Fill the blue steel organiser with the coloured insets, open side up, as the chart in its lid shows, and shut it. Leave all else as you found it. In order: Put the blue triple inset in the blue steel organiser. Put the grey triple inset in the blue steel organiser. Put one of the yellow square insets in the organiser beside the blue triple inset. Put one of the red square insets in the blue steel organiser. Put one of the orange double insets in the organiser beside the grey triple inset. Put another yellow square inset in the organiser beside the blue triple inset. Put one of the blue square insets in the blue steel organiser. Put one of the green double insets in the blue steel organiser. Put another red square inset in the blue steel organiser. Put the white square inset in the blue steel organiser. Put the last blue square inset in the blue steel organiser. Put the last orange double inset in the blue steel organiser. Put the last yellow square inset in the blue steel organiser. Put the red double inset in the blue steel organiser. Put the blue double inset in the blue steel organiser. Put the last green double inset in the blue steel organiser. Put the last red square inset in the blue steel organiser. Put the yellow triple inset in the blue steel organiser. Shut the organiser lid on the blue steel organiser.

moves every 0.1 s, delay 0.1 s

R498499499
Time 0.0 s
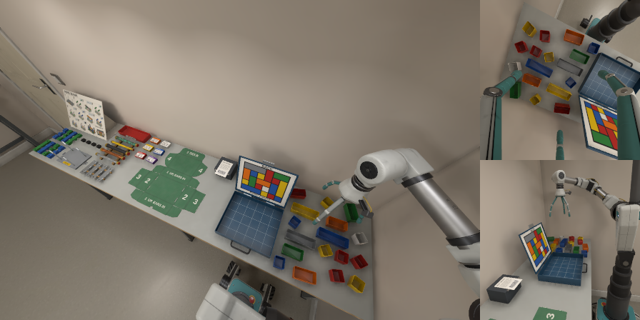C552 R588669318500600500412500548175t500404700i583548700m417548700e620612237 E529553

R499502501500497500500t500506500i495497500m505497500
R501506504500492500500t500512500i490494500m510494500
R505516509500482500500t500512500i490494500m510494500
R509528515500471500500t500511500i491495500m509495500
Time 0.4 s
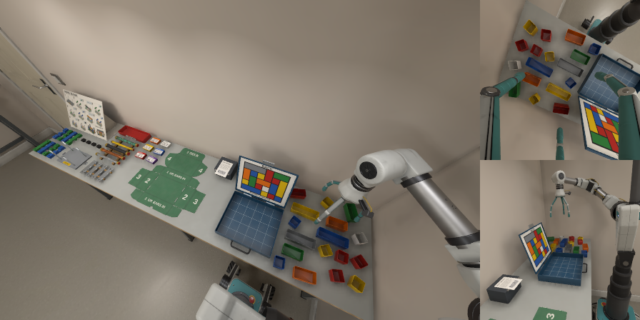C552 R588671320500600500409500541156t500416700i573542700m427542700e621614239 E529553

R513539521500460500500t500511500i490495500m510495500
R515547525500452500500t500511500i491495500m509495500
R517551527500447499500t500511500i491495500m509495500e508530520
R517553528501445499500t500511500i491494500m509494500e507530519
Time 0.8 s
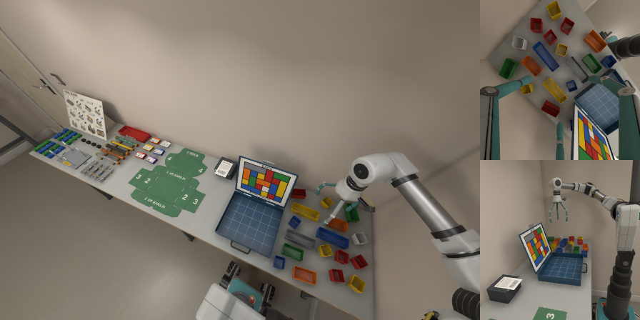C552 R593685327499600499400499494129t500430700i562536700m438536700e623622244 E529553

R517553528501444500500t500511500i491494500m509494500e506530518
R517554528501444500500t500511500i490494500m510494500
R517552527501446500500t500511500i490495500m510495500
R517549525501449499500t500511500i490495500m510495500
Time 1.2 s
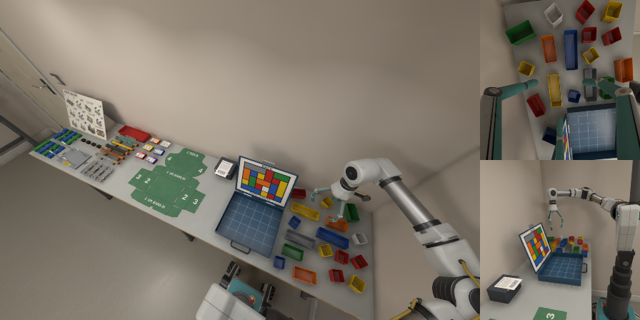C552 R598700335500600499417499444104t500443700i551529700m449529700e624629249 E529553

R513540521501457499500t500512500i490494500m510494500
R509530515501468499500t500512500i490494500m510494500
R505518510500479500500t500512500i490494500m510494500
R502509504t500512500i489494500m511494500
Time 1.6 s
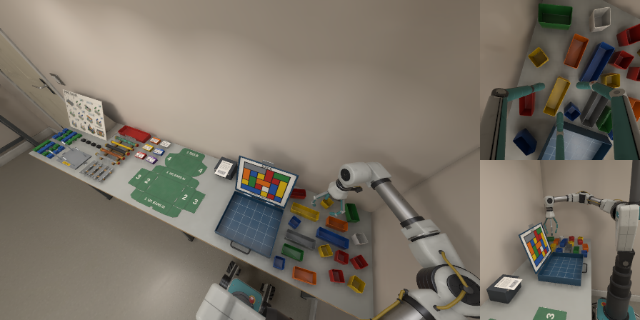C552 R603714342500600500452500412070t500461700i537521700m463521700e625638255 E529553

Rt500512500i489494500m511494500
R499500500t500513500i489494500m511494500
Rt500513500i489494500m511494500
Rt500512500i489493500m511493500
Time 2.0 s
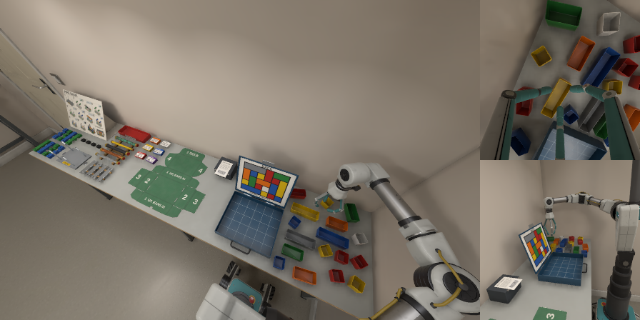C552 R603715342500600499456499410041t500475700i525514700m475514700e625639256 E529553

Rt500506500i490494500m510494500
Rt500503500i495497500m505497500
Rt500504499i496498499m504498499
R497498499t500501500i499500500m501499500
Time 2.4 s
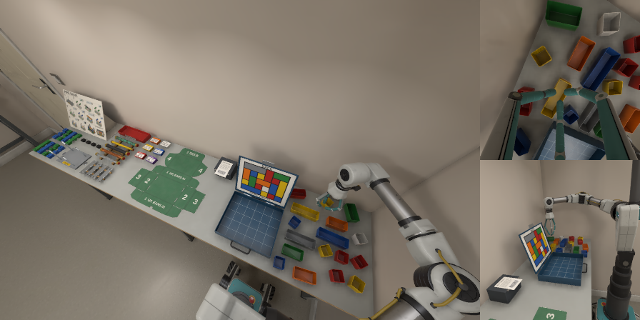C552 R603715342500600499456499410018t500485700i514508700m486508700e625639256 E529553

R497497499
hold
hold
hold
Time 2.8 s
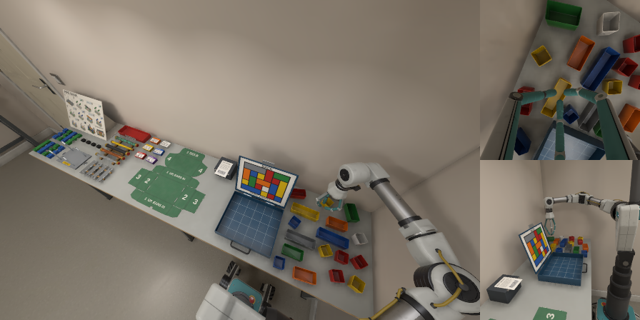C552 R603714342500600499456499410017t500485700i513508700m487507700e625639256 E529553

hold
R499499500
R499500500e500498499
Re500497499
Re499494500
Re499493500
R498500499e500492500
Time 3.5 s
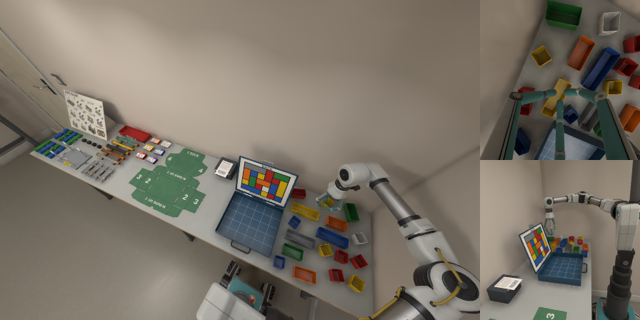C552 R604716343500600500456499410017t500485700i513508700m487507700e625638257 E529553

Re500492499
Re499489500
Re499489500
Re499488500
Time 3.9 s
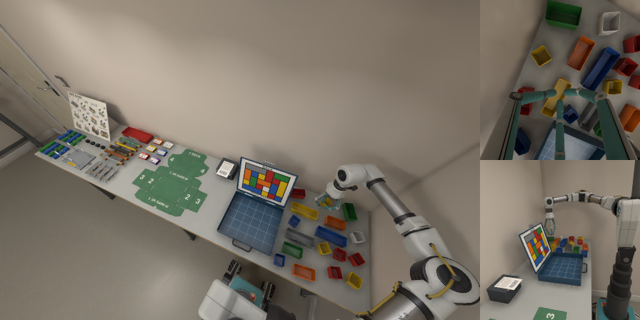C552 R606723346500600499456499410017t500485700i513508700m487507700e626641260 E529553

Re499488501
Re499487501
Re499487501
Re500488501
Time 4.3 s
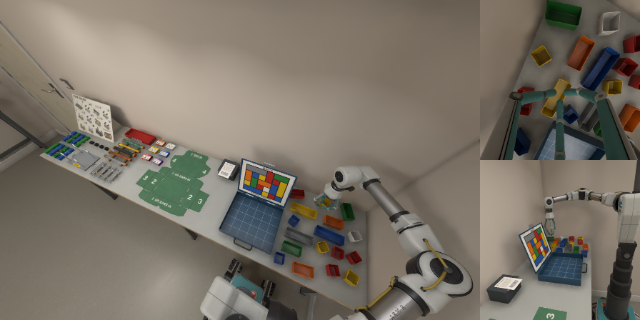C552 R607729349500600499456499410017t500485700i513508700m487507700e627644263 E529553

Re500487501
Re500486501
Re499485502
Re499486502
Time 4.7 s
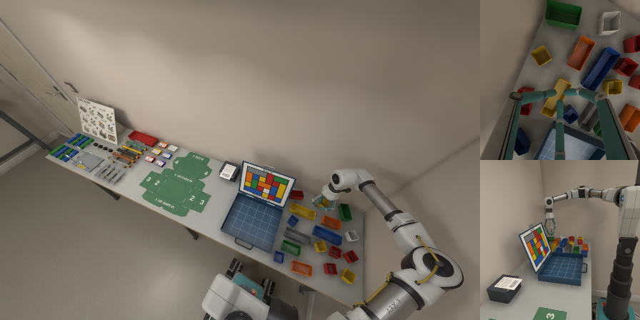C552 R608739352500600499456499410017t500485700i513508700m487507700e628648267 E529553

R498498500e499487502
Re500489502
Re499489502
Re500492501
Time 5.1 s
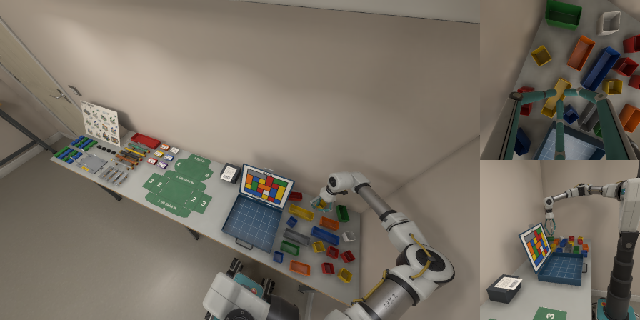C552 R609748353500600499456499410017t500485700i513508700m487507700e628652269 E529553

hold
hold
R499498499
hold
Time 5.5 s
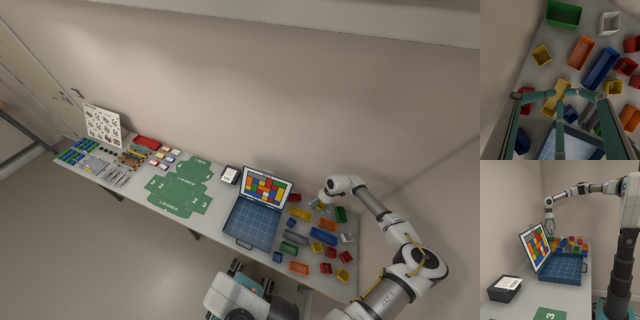C552 R609752353500600499456499410017t500485700i513508700m487507700e628655270 E529553

hold
hold
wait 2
R499499500
R500499500 B499501500
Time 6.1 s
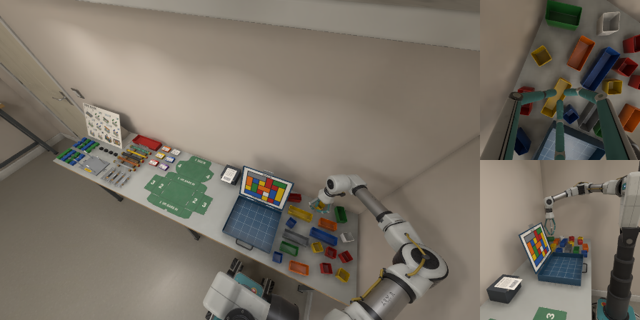C552 R609752353500600499456499410017t500485700i513508700m487507700e628655270 E529553

R502499500 B498503500
R503498500 B497504500
R504498500 B497504500
R506498501 B496505500
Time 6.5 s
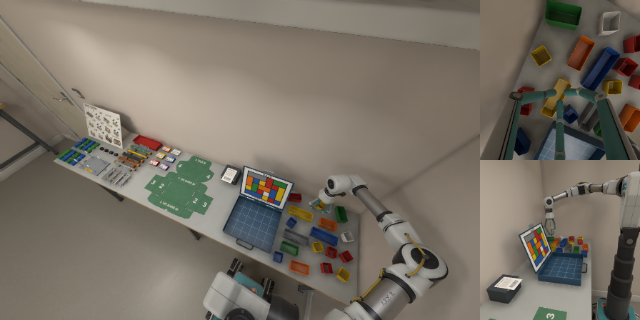C552 R610752353500600499456499410017t500485700i513508700m487507700e627655270 E529553

R508499501 B495506500
R509498501 B495507500
R510498501 B495508500
R513498502 B494509500
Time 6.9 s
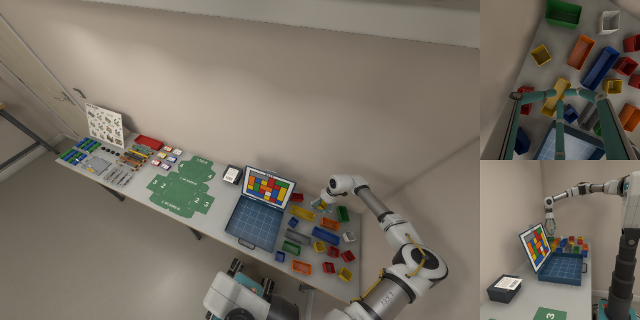C552 R613752354500600499456499410017t500485700i513508700m487507700e627655270 E529553

R514499502 B493510500
R515498502501500499500 B492510500
R516498502 B492511500
R517498502 B491511500
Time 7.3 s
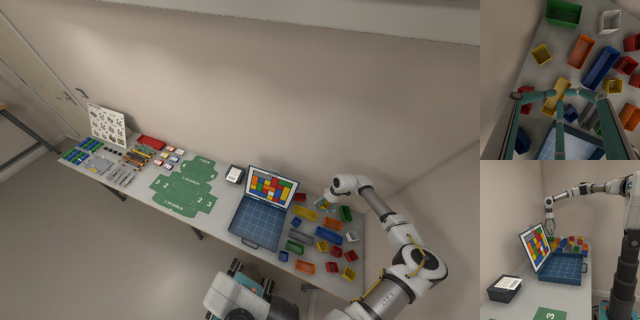C552 R617752354500600500456499410017t500485700i513508700m487507700e628656269 E529553

R519499502 B491512499
R519499502500500500500 B491512500
R520499502 B491513500
R520499502 B490513500
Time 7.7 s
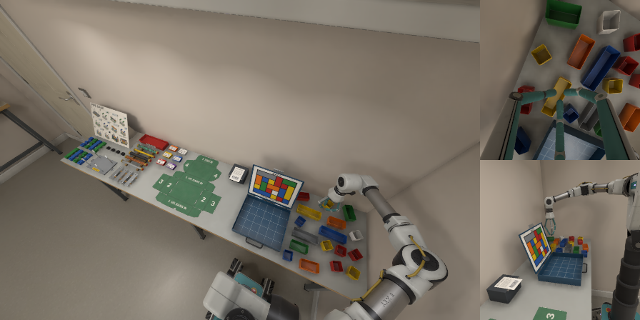C552 R624752356500600500456500410017t500485700i513508700m487507700e627657269 E529553

R520499502 B490513500
R520498502 B490513500
R521498503 B490514500
R521498503 B490514500
